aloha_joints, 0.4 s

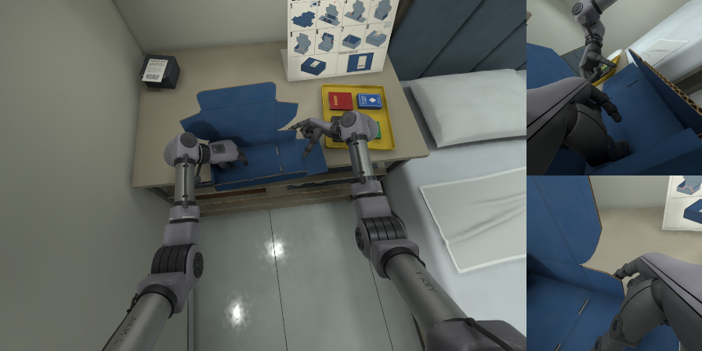R joints 29 10 67 53 -72 0, 606 -198 851, -20 67 -71, 98 16 -13, 72, tips 15 -12 123, 26 105 124, 5 44 74, -11 40 66, -27 37 60. L joints 30 -7 64 49 -83 -80, 561 29 825, 4 -33 -94, -13 94 -33, 15, tips 16 -26 124, 22 -69 126, 5 -43 74, -11 -40 66, -27 -38 59. Torso joints 489. Base. Head -9 69. Camera 216 -8 1576, 36 -5 -93, -15 -99 0
[0.531, -0.131, 1.111, 0.854, -1.456, -1.399, 0.16, 0.016, -0.026, 0.124, 0.022, -0.069, 0.126, 0.005, -0.043, 0.074, -0.011, -0.040, 0.066, -0.027, -0.038, 0.059, 0.513, 0.180, 1.165, 0.927, -1.258, -0.003, 0.75, 0.015, -0.012, 0.123, 0.026, 0.105, 0.124, 0.005, 0.044, 0.074, -0.011, 0.040, 0.066, -0.027, 0.037, 0.060, 0.489, 0.000, 0.000, 0.000, -0.150, 1.200]

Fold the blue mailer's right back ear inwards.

[0.530, -0.125, 1.076, 0.872, -1.436, -1.434, 0.37, 0.007, -0.006, 0.125, 0.023, -0.069, 0.126, 0.005, -0.043, 0.074, -0.012, -0.040, 0.066, -0.027, -0.038, 0.059, 0.517, 0.181, 1.158, 0.929, -1.257, -0.006, 0.75, 0.015, -0.013, 0.123, 0.025, 0.106, 0.125, 0.005, 0.044, 0.074, -0.011, 0.040, 0.066, -0.026, 0.037, 0.060, 0.488, 0.000, 0.000, 0.000, -0.149, 1.200]
